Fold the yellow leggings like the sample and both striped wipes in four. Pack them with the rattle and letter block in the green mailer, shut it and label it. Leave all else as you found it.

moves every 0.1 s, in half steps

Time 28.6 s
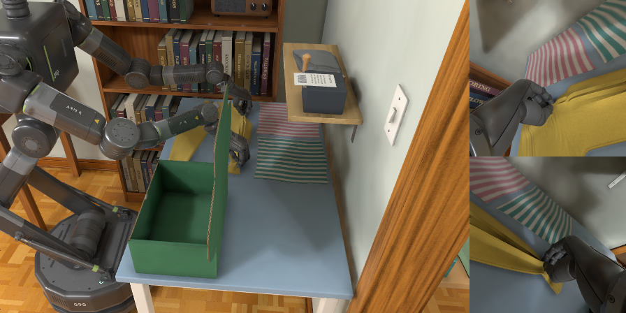C539 R504716510502600500599498489000t516548620i522559625m504557624r488554622l473556609e421657458 L510716589503600500402503480000t518452620i525442625m504447623r488447622l473445609e406672589

Ri498477490l500499500 Li495523489r500501500l500501500
Rt505528482r500499500 Lt503472482i495524489r500501500l500501500
Rm500489495l500499500 Lm501508496
Ri500476489r500499500l500499500 Lr500501500l500501500
hold
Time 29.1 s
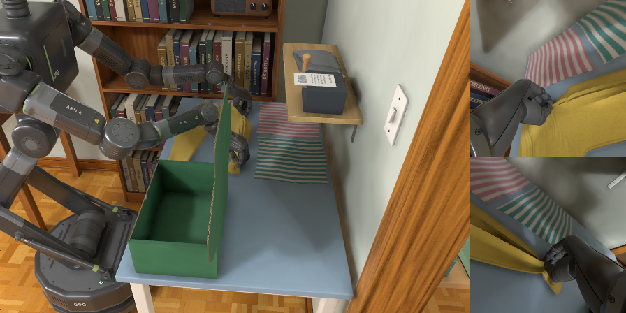C539 R504716510502600500599498489000t514549620i519559625m503557624r488553622l472555609e421657458 L510716589504600500402503480000t516450620i522441626m505447623r488448622l473446609e406672589

Rt506529482
Lm500509496
Ri501475489
Rr500499500l500499500 Li497525488
Lt505472482i498526488r500501500l500501500
hold
Rt506529481
Li498526488
Rm501488494
R497496499499500498500 L498498501
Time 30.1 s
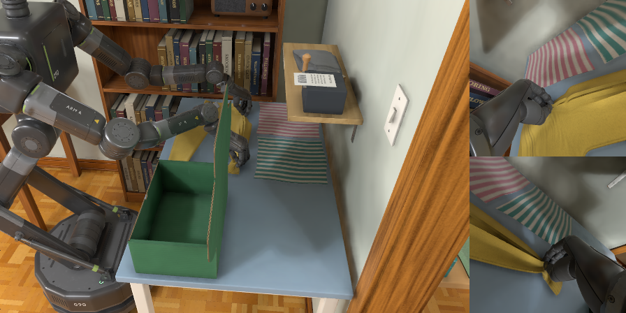C539 R504716510502600500599498489000t515549620i521559626m503557625r488552622l472554609e421657458 L510716589504600500402504480000t516450620i523441626m503448623r488450622l473448609e406671589

R496486500500500496500 L496488500501502497500
R493478500500500491500m502488495e502496483 L495480499500504493500
R493470500500500491500e502496480 L493472500501504490500m501508496
R490468499500500491500i499474488r500499500e501496481 L490472499501504490500
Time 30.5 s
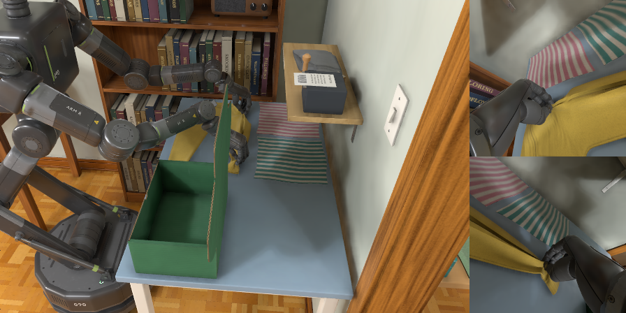C539 R504713510507600499599493489000t515549620i521559626m504556625r488552622l472554609e421656455 L510713589507600501402507482000t516449620i523441626m504448623r488450622l473448609e404673590

R488470500500500491500l500499500 L488472500502504492500
R487472501500500491500 L488472500502504492500
R485474502500500491500t506530481 L488474502502504492500
R483472503500500491500 L485476502501504490500
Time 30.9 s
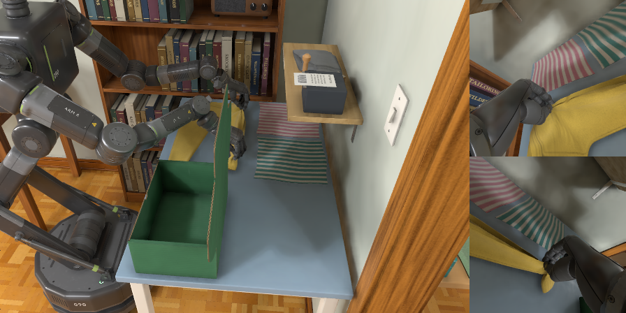C539 R502707511513599499599487489000t515549620i521559626m504556625r488551622l472553609e421657452 L508708589513599502402513484000t516449620i523441626m504448623r488450622l473448609e400675592

R481472499498502492500 L485476502501504490500
R479474500498502492500 L482474501501504490500
R478476501500500491500 L480476502500504493500
R478478501500500491500 L478478501500504493500t505472482
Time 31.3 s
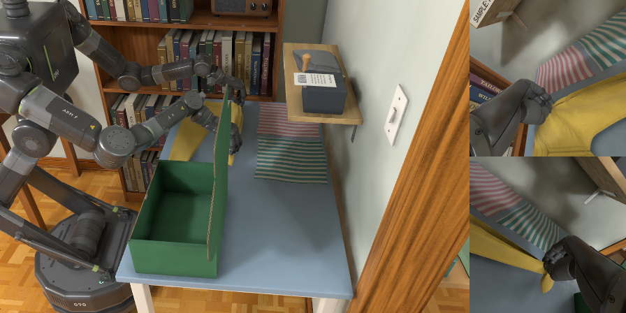C539 R498702511518598498598481489000t515550620i521559626m504557625r488551622l472553609e420658449 L505704590519598502403519487000t516449620i523441626m504448623r488450622l473448609e396678594

R475478500500500491500 L478478501501504490500
R473478501498500492500 L478478501501504490500
R471478502498500492500 L476480502501504490500i496526488
R471480502500500491500 L474482503500504493500
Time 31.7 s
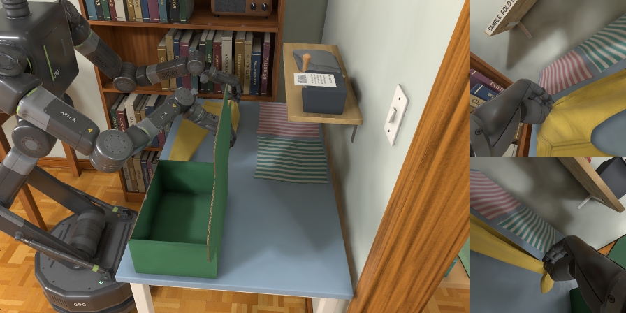C539 R494699511523597497597476489000t515550620i521559626m504557625r488551622l472553609e418659446 L501701590524597502404525490000t516449620i523441626m504448623r488450622l473448609e390680597

R470482503500500491500 L474484503500504493500
R469484502500502491500e496502489 L474484503500504493500r500501500
R467484503500502491500 L471486502501504490500
R467486503500500491500 L470486503501504490500
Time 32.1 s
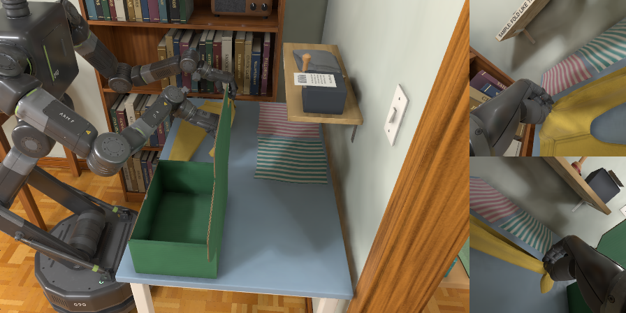C539 R488695512530595496594470488000t515550620i521559626m504557625r488551622l472553609e417660444 L496697591531595502405531493000t516449620i523441626m504448624r488450622l473448609e384682600

R467488503498500492500 L470488503501504490500
R467490503498500492500 L470488503500504491500
R465490504500500491500 L470490503500504491500
R465492504500500491500 L471492502500506493500
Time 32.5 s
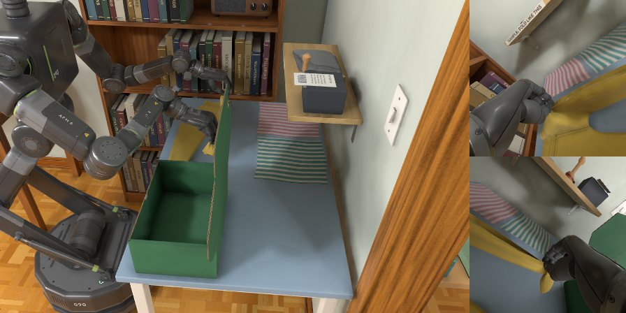C539 R482693513536593496593464489000t515550620i521559626m504557625r488551622l472553609e415662443 L491695592537593501407537495000t516449620i523441626m504448624r488450622l473448609e377684602

R465494504500502491500 L470496501500506493500
R467496503498502492500 L470496503501504490500
R464500502498500492500 L470498503501504490500
R469500502499500494500 L474498503500504493500
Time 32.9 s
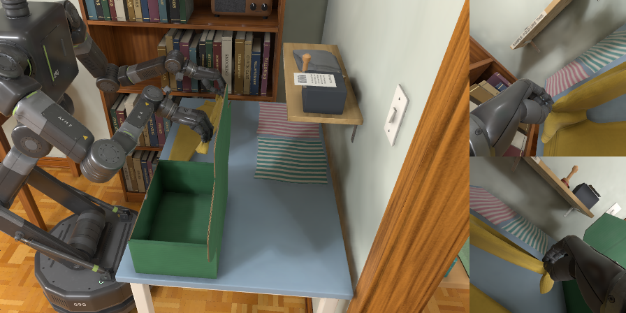C539 R477693514540591495591459488000t515550620i520559626m504557625r488551622l472553609e413664442 L486695593542591500409542498000t516449620i523441626m504448624r488450622l473448609e369685605

R481500499500500496500e498502497 L484498500500502496500
R495498499
R501498497
hold
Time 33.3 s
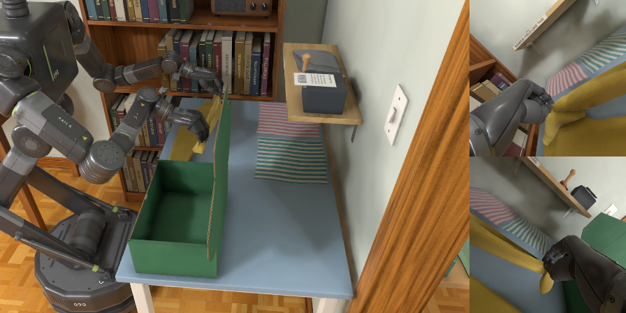C539 R473693514543590494589457489000t515550620i520559626m504557625r488551622l472553609e413665442 L483695593544590500410544500000t516449620i523441626m504448624r488450622l473448609e367686606

hold
hold
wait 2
R493508500500500496500 L493504500500502496500
R486518499500502491500 L485510502500504491500
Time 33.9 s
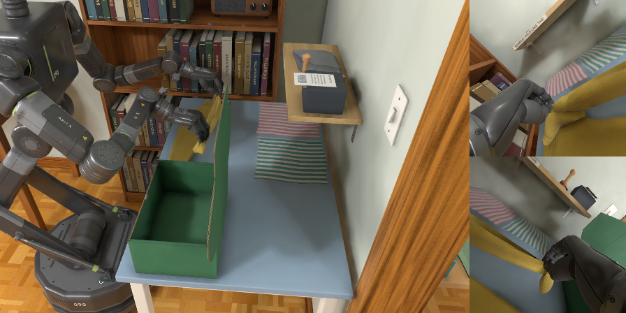C539 R474693514544590494589456489000t515550620i520559626m504557625r488551622l472553609e413665442 L483695593545589500411545500000t516449620i523441626m504448624r488450622l473448609e366686606

R479524500499502489500 L479514503499504489500
R479522500499502489500 L479512503500504488500
R482522501499500489500 L479514500501504490500
R482524501499500489500 L481516499501504490500
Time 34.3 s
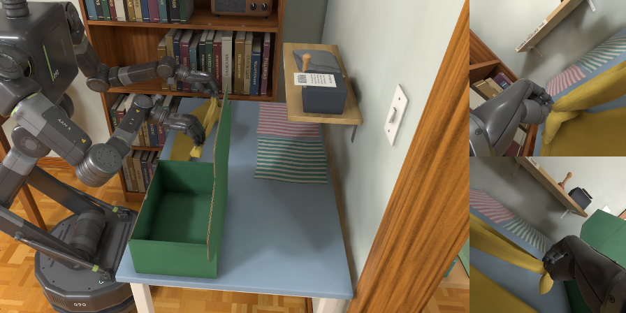C539 R470698515550586493586450488000t515550620i520559626m504557626r488551622l472553609e410668443 L479698594551586498414551502000t516449620i523441626m504448624r488450622l473448609e359686607

R482524501499502489500 L482516501499504489500
R481524499499502489500 L482514501499504489500
R482522501500500491500 L483514503499504489500
R482518501500500491500 L482514501500504491500
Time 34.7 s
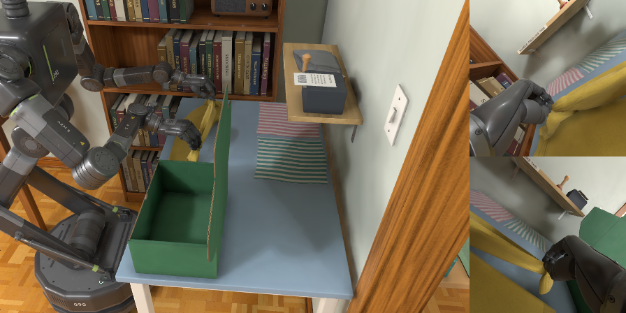C539 R467702515555583492582444488000t515550620i520559626m504557626r488551622l472553609e406672443 L477701594556583496417556504000t516448620i523441626m504448624r488450622l473448609e353686608

R484516500500500491500e495506503 L483516503500504491500
R484518500500500491500 L485516502500504491500l500501500
R487518501500500491500 L485518502500504491500
R484518500500500491500 L486516499500504491500
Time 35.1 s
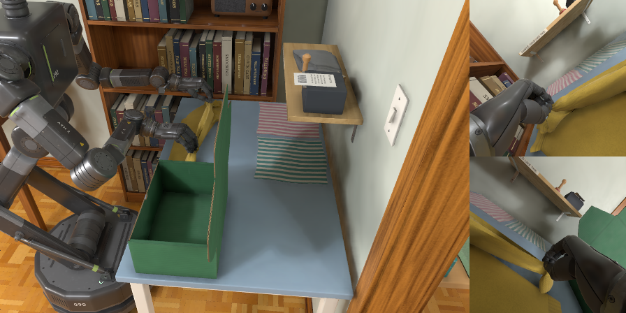C539 R464706515560579492579439489000t515550620i520559626m504557626r488551622l472553609e405673444 L474705595561579494421561506000t516448620i523441626m504448624r488450622l472448610e348685610

R484516500498500492500 L484516500500504491500
R484516500498500492500 L484514500500504491500
R482512501499500494500 L485510502500504493500
R479506500500500493500 L487508501499502494500
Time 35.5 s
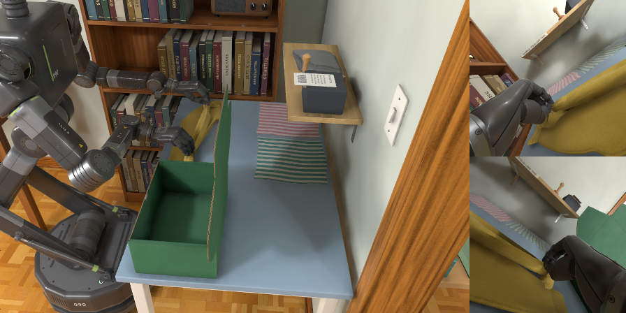C539 R461709516564576491575435489000t515550620i520559626m504557626r488551622l472553609e403675445 L471708595565575492425566508000t516448620i523441626m504448624r488450622l472449609e344684612

R478502501 L487504501500502496500
R476502502500500496500 L487504501500502496500
R476500502499500494500 L488502500500502496500
R476502502499500494500 L488504500500502496500
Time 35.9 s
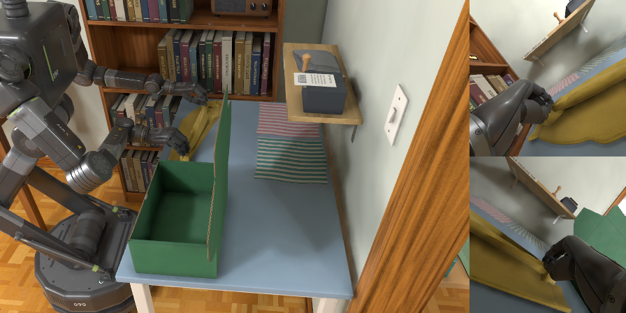C539 R456710517568573490572432490000t515550620i520559626m504557626r488551622l472553609e400677446 L468709595568572491428569509000t516448620i523441626m504448624r488450622l472449609e342683613

R478502501500500496500 L487506501500502496500
R479502500500500496500 L489504501499502494500
R488500500e500500504 L493502500
hold
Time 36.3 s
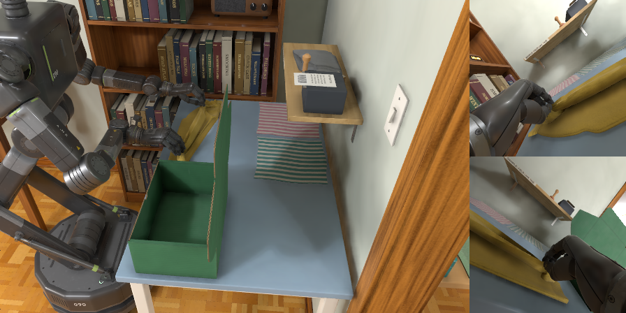C539 R452710517570571490570429490000t515550620i520559626m504557626r488551622l472553609e399678446 L466710596571570490431571509000t516448620i523441626m504448624r488450622l472449609e340682614

R501498497
hold
hold
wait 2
R503500498 L503500498
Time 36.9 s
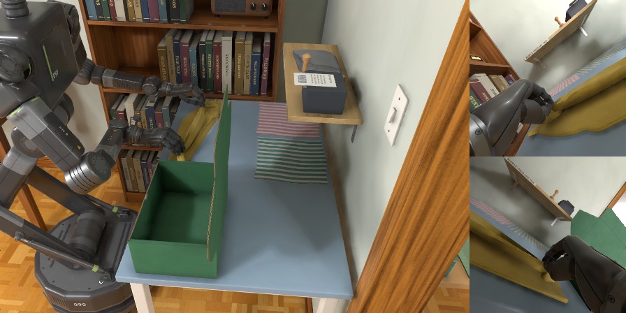C539 R452710517570571490570429490000t515550620i520559626m504557626r488551622l472553609e399678446 L466710595571570490430571509000t516448620i523441626m504448624r488450622l472449609e339682614

R503502498
hold
hold
hold
R501486497500500504500 L502488499500500504500
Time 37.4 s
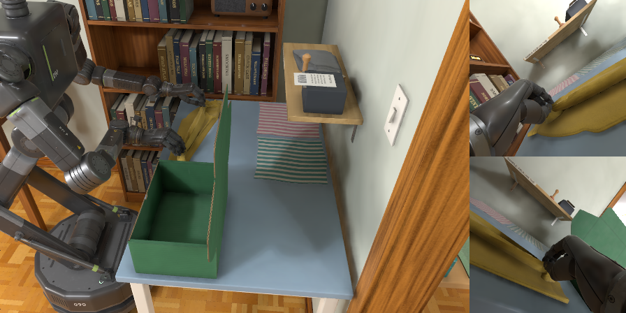C539 R453710517570571490570429490000t515550620i520559626m504557626r488551622l472553609e399678446 L466710595571570490430571509000t516448620i523441626m504448624r488450622l472449609e340682614

R503476498500500509500 L503476498502498508500
R507468496501500511500 L508468498503498510500
R510470497501500511500 L510470497501498511500
R513470495501500511500 L512470498501498511500
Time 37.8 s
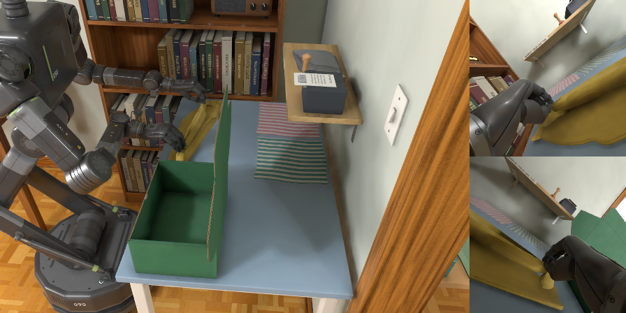C539 R454705517565575491575434490000t515550620i520559626m504557626r488551622l472553609e401677445 L467706595566575491426567509000t516448620i523441626m504448624r488450622l472449609e341682614

R516470496501500511500 L514472497501496511500
R518472495501500511500e519484494 L517474497501496511500
R519474496501500511500 L519474496501498511500
R522476494501500511500 L520474495501498511500
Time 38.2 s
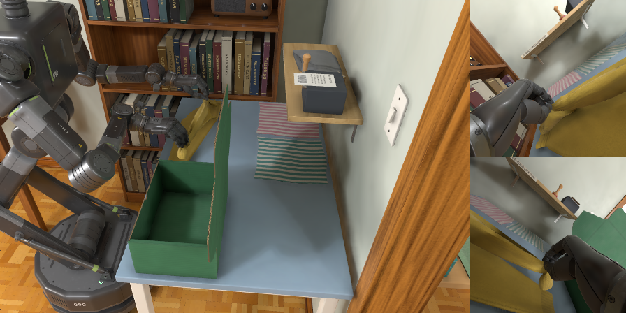C539 R457700516559580491579440489000t515550620i520559626m504557626r488551622l472553609e404674444 L470701595561579493421561508000t516448620i523441626m504448624r488450622l472449609e345683614

R523476496501500511500 L524476493501496511500
R527478494503500510500 L527480494501496511500
R528478493504498511500 L527480494501498511500
R528482493502498512500 L528482496501498511500m501509496
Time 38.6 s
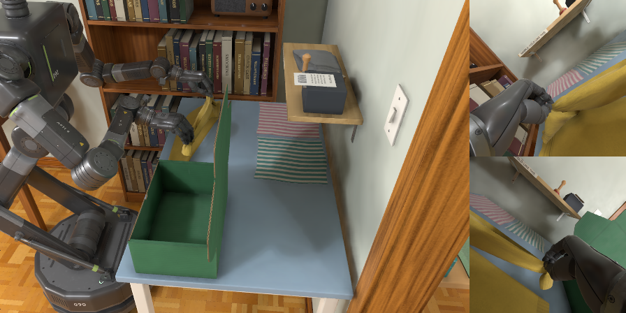C539 R462696516553584493584446489000t515550620i520559626m504557626r488551622l472553609e407671443 L475697594555584495417555507000t516448620i523441626m504448624r488450622l472449609e353684613

R529484495501500511500 L529484495501496511500
R534486495501500511500 L533486493500496512500
R535488494501500511500e519480496 L534488492500496512500
R534490492501500511500 L535490494501498511500
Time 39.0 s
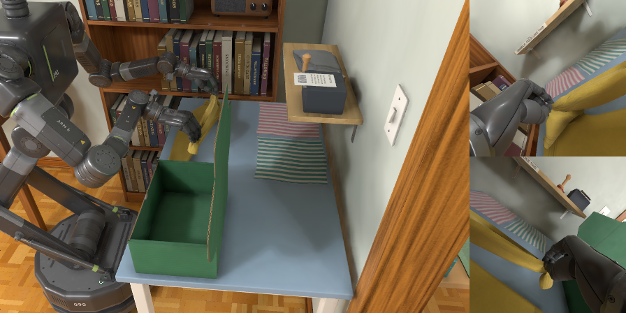C539 R467694515547588494587452488000t515550620i520559626m504557626r488551622l472553609e410668442 L480695594549587496413549505000t516448620i523441626m503449624r488450622l472449609e362683612

R534490492501500511500 L535492494501498511500
R534494492501500511500 L533494493501498511500
R535496494501498511500 L534494492501496511500
R535500494501498511500 L535498494501496511500
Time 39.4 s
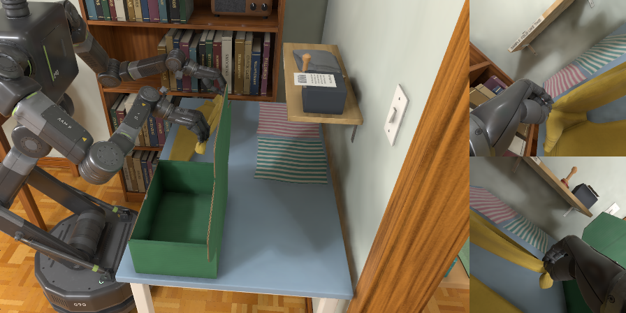C539 R475693514540592495591460488000t515551620i520559626m504557626r488551622l472553609e412665443 L487694592541591498409541504000t516448620i523441626m503449624r488450622l472449609e372682610

R534502492501500511500 L535500494501496511500
R534502492501500511500 L534502492500498512500i496527488
R535504494501500511500 L534504492500498512500
R534508495503500510500e514484504 L534506495501496511500
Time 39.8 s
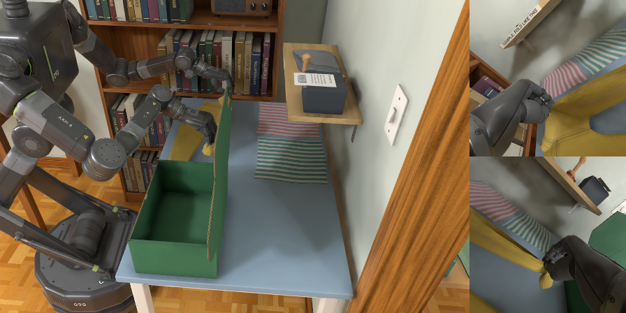C539 R482694513533594496594467489000t515551620i520559626m504557626r488551622l472553609e414663443 L495695591534594498406534502000t516448620i524442626m503449624r488450622l472449609e382680608

R533510493503500510500 L533508493501496511500t505472481r500501500
R532512491501498511500 L531510494500496509500l500501500
R530514492501498511500 L531512494500498509500
R528514493501500511500 L528514496501498511500
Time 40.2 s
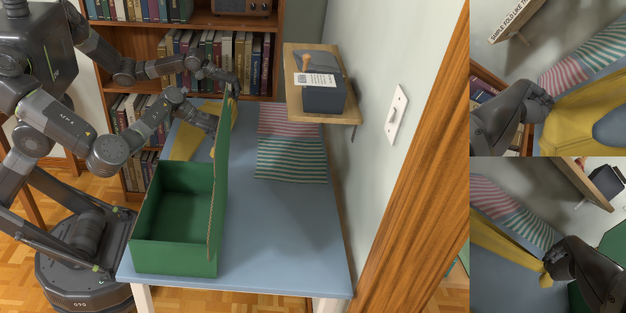C539 R487697512526596497596473489000t515551620i520559626m504557626r488551622l472553609e417661445 L500698591528596499404528500000t516448620i524442626m503449624r488451622l472449610e390678604

R527516494501500511500 L527514494500496512500
R525518495501500511500 L525516495500496512500
R523522496501500511500 L525518495499496510500
R522522494501500511500 L523518496500498509500
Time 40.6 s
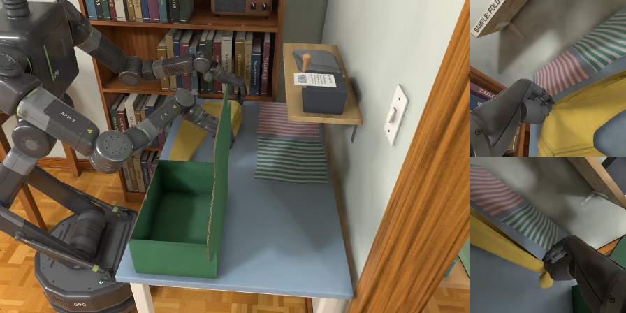C539 R493701511518598498598482488000t515551620i520559626m504557626r488551622l472553609e418660447 L506702590519598500402519498000t516448620i524442626m503449624r488451622l472450609e397674601

R519522494501500511500 L519520496500498509500
R516522496503498510500 L516522496501496511500
R512524498502498508500 L513524495500496512500
R511526496501500511500 L512522498499496510500
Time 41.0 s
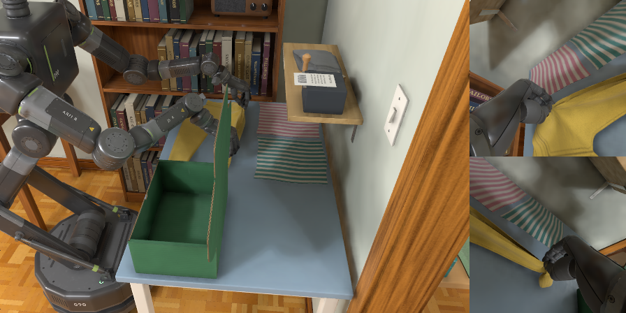C539 R497707511511599499599489489000t515551620i520559626m504557626r488551622l472553609e419659450 L510707589512599500401512496000t516448620i524442626m503450624r488451622l472450609e403671597

R510526497501500511500 L509524500499498510500
R506526499501500511500 L506524499500498509500
R503526498500500509500t505528482i499474488 L503522498501498511500t504473483
R501516497501500506500t504517490i500482492m500493496r500504500l499504500 L501512497t502485491i496518492m501502498r499495500l499495500
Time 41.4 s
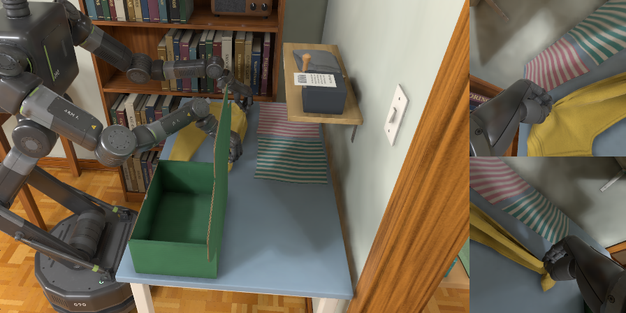C539 R498712511504600500599496489000t515551620i521559626m504557626r488551622l472553609e419659453 L511713589505600500400505494000t516448620i524442626m503450624r488451622l472450609e407669595

Rt501493500i500498497m500504498r500508500l499508500 L499504498499498503500t500508501i497501497m501490500r499485501l499488501
Rt499476504i499509499m500512499r500517500l500516500 Lt499526505i498490499m500487501r500482500l500481500
Rt499472505i498511500m500513500 Lt499530505i498489499m500483502r501488500l500487500
Rt499478503m500509501r500510500 Lt499526504i499490500m500487502r501492499l501493499
